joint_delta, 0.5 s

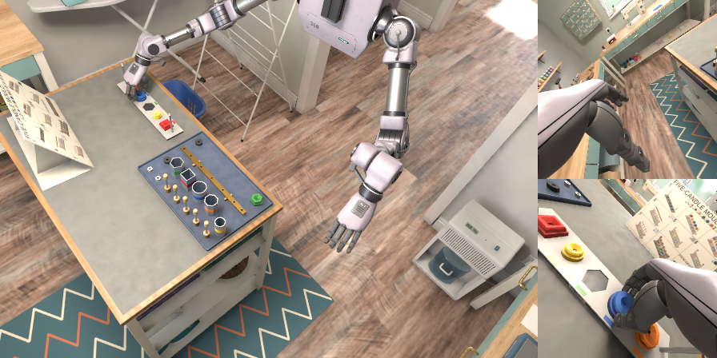R joints 12 45 59 66 -46 -37, 473 -627 33, 3 -2 -100, 100 9 3, 39, tips 15 19 124, 23 73 125, 5 74 125, -12 43 56, -28 40 51. L joints 32 28 98 28 -92 4, 592 425 292, 0 0 -100, -100 0 0, 96, tips 15 12 123, 26 -105 124, 5 -106 125, -16 -106 122, -40 -102 103. Torso joints 784. Base. Camera 1197 527 1292, -49 -30 -82, -62 78 9

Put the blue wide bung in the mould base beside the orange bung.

R497501504500500503517t500491500i501509500m500508500r500499504l501499503 L500500500500500500500 B500500500
